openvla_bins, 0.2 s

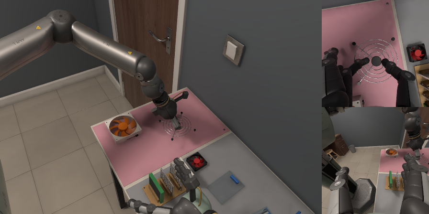R -6 192 603, -65 -28 71, 75 -42 52, 126, tips 0 -75 145, 23 74 147, 0 74 147, -23 74 147. L 64 61 1004, 39 55 74, 28 70 -66, 29, tips 0 24 145, 23 -89 139, 0 -22 147, -23 -87 140. Camera 846, 2 -69 -72

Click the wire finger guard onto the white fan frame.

128 128 128 128 128 128 255 128 128 128 128 128 128 128 128 128 128 128 128 90 125 130 127 124 127 27 128 128 128 128 128 128 128 128 128 128 128 128
